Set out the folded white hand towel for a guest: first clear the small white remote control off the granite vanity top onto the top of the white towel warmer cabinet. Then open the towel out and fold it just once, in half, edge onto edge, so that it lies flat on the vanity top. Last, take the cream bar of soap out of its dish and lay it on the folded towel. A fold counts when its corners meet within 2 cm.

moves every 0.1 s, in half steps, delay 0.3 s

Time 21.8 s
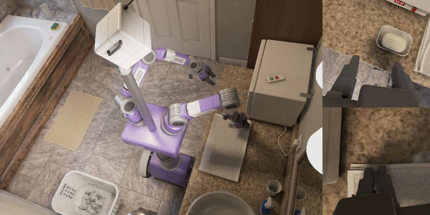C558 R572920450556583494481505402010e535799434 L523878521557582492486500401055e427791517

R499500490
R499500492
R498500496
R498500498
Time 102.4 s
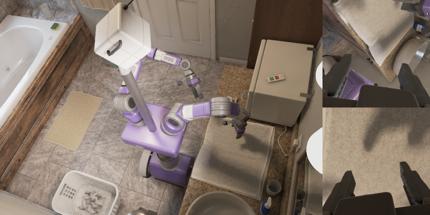C558 R548908440491600502524505403076e522786415 L495869484528567431533426442080e409814541

R463500596501442492500 L466492505
R473502596500444494500e523516544 L470494504500502500500
R485504597500448494500e527526540 L474496504500504500500
R505506599500456496500e533536543 L482496503
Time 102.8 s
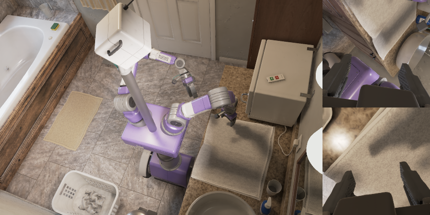C558 R538907460496600500563503422076e522783427 L487867485527567431531426441080e401811543

R523506602500464498500e537544545 L488498501
R535508599500472498500e537550543
R538508589500478500500 L500500502
R531506568502484500500
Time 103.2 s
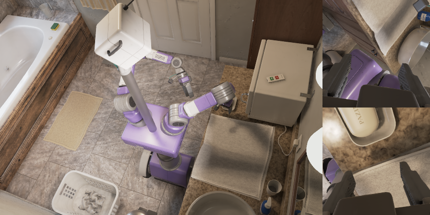C558 R536908482500600499587500451076e528788437 L482866486526567430530426440080e396810543

R523504548502490500500
R512502523
hold
R500500498500500498500
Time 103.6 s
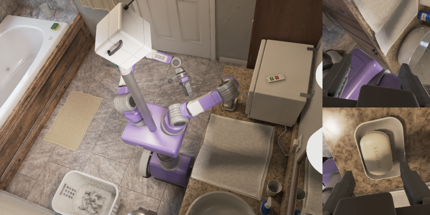C558 R543909500500600500594500465076e535798445 L481866486525567430530426440080e395810543

hold
hold
R504520500
R506536500500500502500
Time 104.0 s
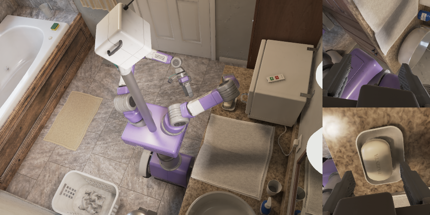C558 R544909501501600500594499466076e535800447 L481866486525567430530426440080e395810543

R506536500
R504530500
R500526500
R500522500500500500475
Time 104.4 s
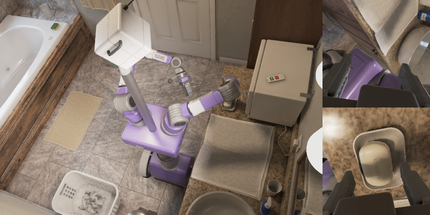C558 R545914501500600500594500466076e537803448 L481866486525567430530426440080e395810543

hold
hold
hold
hold
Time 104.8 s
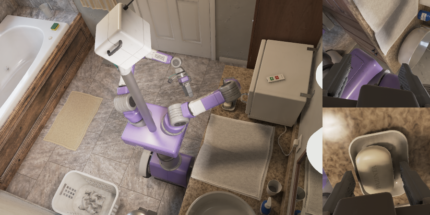C558 R546920501500600500594500466076e538807450 L481866486525567430530426440080e395810543

hold
hold
hold
R498480498500500500494e497490488
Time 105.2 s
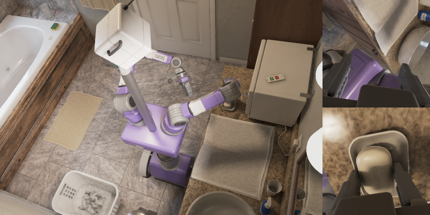C558 R546920501500600500594500466055e539807450 L481866486525567430530426440080e395810543

R496462494
R493460479
R489470463
R483484437502500500500
R476496414
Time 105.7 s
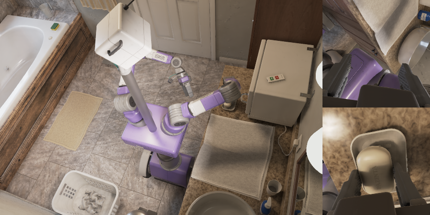C558 R545916501500600500594500466054e538805448 L481866486525567430530426440080e395810543

R475500402500500500500e476460450
R475500398e476464450
R483500399
R492502397
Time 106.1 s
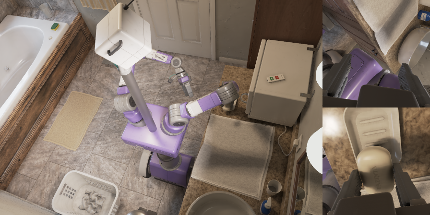C558 R542912488500600501594500466054e533795440 L481866486525567430530426440080e395810543

R500504396500500502500
R508504396
R514502397500500502500
R516502397500500504500e478498440
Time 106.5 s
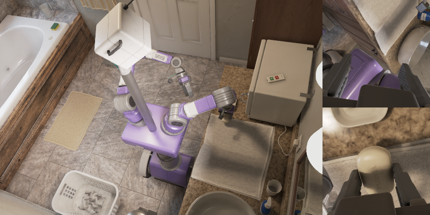C558 R538912465500600501594500466054e527788429 L481866486525567430530426440080e395810543

R517504399
R515504405
R514506425500500500500
R510510449
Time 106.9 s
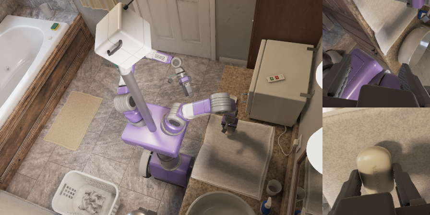C558 R541913440498600501594503465054e521786415 L481866486525567430530426440080e395810543

R506516466
R504522476498500498500
R503524480498500496500
R501522484498500496500
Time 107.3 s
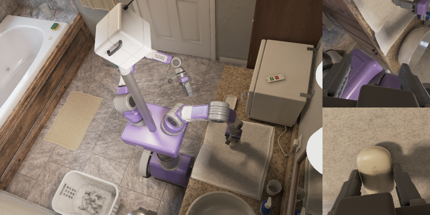C558 R543915425497600501594503465054e520788408 L481866486525567430530426440080e395810543

R501514492
hold
hold
R500500500500500500524
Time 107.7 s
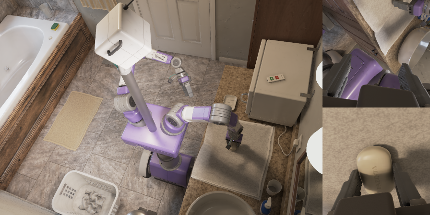C558 R544919421500600500594500465054e522790408 L481866486525567430530426440080e395810543

R500498500
hold
R500496500
R500476500
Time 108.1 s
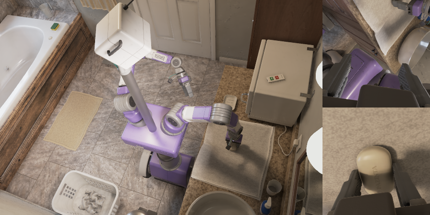C558 R544920421500600500594500465054e522790408 L481866486525567430530426440080e395810543

R500450502502500502500
R497432508502500504500e455452509
R493422518501498508500e456444531
R483420541501498510500e458442553
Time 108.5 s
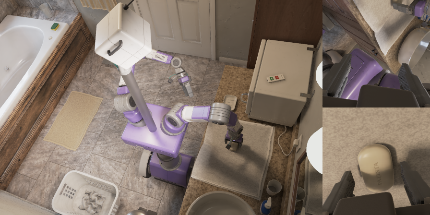C558 R544914421499600501594501465078e518786407 L481866486525567430530426440080e395810543

R473422562501500514500e459444569
R464422578501500516500e458450575
R462422585503500516500e455456567
R462428583503500516500e456466555
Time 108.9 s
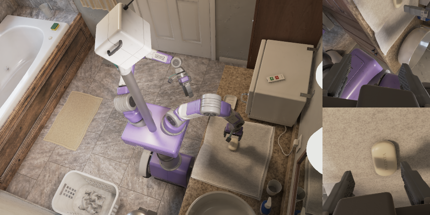C558 R541899427493600501594506466078e511777414 L481866486525567430530426440080e395810543

R464436576501500516500
R474450558501502514500
R483464539501502510500
R493482520
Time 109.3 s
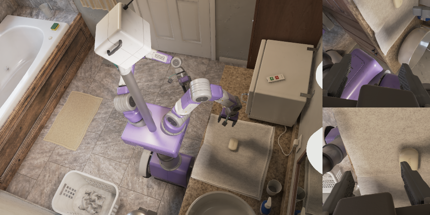C558 R533882445482598502593518467078e500767429 L481866486525567430530426440080e395810543

hold
hold
hold
hold
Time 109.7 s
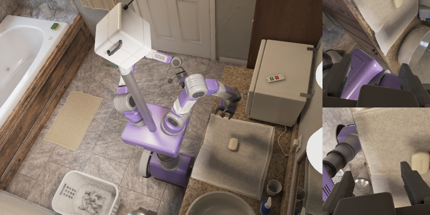C558 R530876452476597502591523466078e495764434 L481866486525567430530426440080e395810543

hold
hold
hold
hold
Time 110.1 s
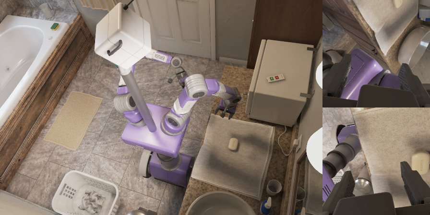C558 R530876452476597502591523466078e496764434 L481866486525567430530426440080e395810543

hold
hold
hold
hold
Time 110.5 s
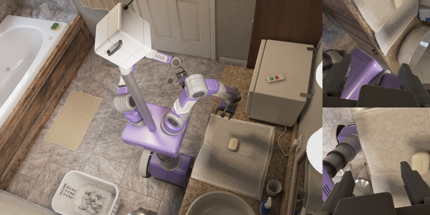C558 R530876452476597502591523466078e496764434 L481866486525567430530426440080e395810543

done
